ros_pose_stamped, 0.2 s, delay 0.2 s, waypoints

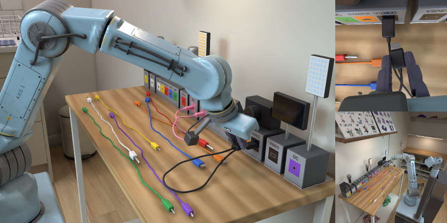R 562 -314 869, 49 9 -87, 17 -98 -1, 19. Base. Camera 90 -912 1211, 42 84 -34, 90 -44 -1
pose: {position: {x: 0.5615, y: -0.3138, z: 0.8695}, orientation: {x: -0.962, y: -0.083, z: -0.258, w: 0.026}}
gripper: {position: 0.0194}
base: {forward: 0.0000, left: 0.0000, turn_left: 0.000}

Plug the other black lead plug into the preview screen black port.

pose: {position: {x: 0.5768, y: -0.3583, z: 0.8605}, orientation: {x: -0.966, y: -0.004, z: -0.257, w: 0.000}}
gripper: {position: 0.0000}
base: {forward: 0.0000, left: 0.0004, turn_left: 0.000}
